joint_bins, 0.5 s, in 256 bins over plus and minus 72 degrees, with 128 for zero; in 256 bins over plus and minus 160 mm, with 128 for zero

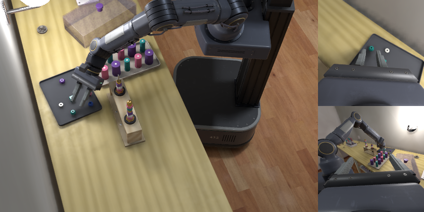R joints 17 2 -11 151 73 72 24, 268 -78 301, 33 94 -10, 94 -33 -6, 110. L joints 26 56 9 80 71 -47 119, 611 497 51, 37 64 -67, 87 -50 0, 31. Torso joints 521. Base. Camera 289 1452 1537, 1 -54 -84, -100 -6 3

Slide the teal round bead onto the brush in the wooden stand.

128 128 128 128 128 128 128 255 131 137 127 115 129 133 123 71 128 128 128 128
